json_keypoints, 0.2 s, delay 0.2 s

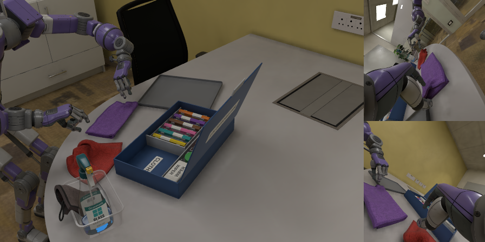R 511 -102 102, 52 37 -76, 62 44 64, 17, tips 15 24 124, 15 69 125, 6 44 74, -10 40 66. L 524 224 50, 37 -21 -90, -4 97 -24, 24, tips 15 -20 125, 15 -74 126, 6 -44 74, -10 -40 66. Base. Camera 1238 -1019 847, -29 78 -56, 95 32 -4
{"right": {"points": [447.8, -146.8, 193.7, 499.0, -110.1, 89.8, 522.3, -93.6, 113.9], "thumb": [14.8, 24.2, 124.4], "index": [15.4, 69.1, 125.2], "middle": [6.5, 44.1, 74.2], "ring": [-10.0, 40.4, 65.6]}, "left": {"points": [478.8, 249.0, 158.2, 523.0, 245.6, 44.5, 524.5, 203.0, 54.9], "thumb": [14.8, -20.1, 124.6], "index": [15.3, -74.2, 125.6], "middle": [6.5, -43.6, 74.2], "ring": [-9.9, -40.3, 66.3]}, "base": [0.0, 0.0, 0.000]}

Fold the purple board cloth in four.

{"right": {"points": [447.8, -146.5, 193.7, 498.9, -109.9, 89.8, 522.3, -93.3, 113.9], "thumb": [14.9, 23.5, 124.5], "index": [15.3, 69.2, 125.1], "middle": [6.4, 43.8, 73.5], "ring": [-9.9, 40.0, 65.4]}, "left": {"points": [447.1, 249.3, 157.6, 491.0, 245.9, 43.8, 492.6, 202.8, 54.3], "thumb": [15.4, -19.2, 125.0], "index": [15.2, -74.3, 125.6], "middle": [5.7, -43.6, 74.3], "ring": [-9.9, -40.3, 66.4]}, "base": [29.2, 0.0, 0.000]}
